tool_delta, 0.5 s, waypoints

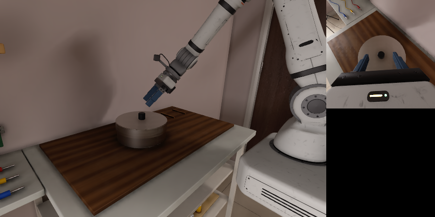R -53 189 696, -65 74 -14, -21 0 98, 70. Camera 357, 1 30 95, 100 -4 0

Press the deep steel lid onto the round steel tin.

R477499447500500500500
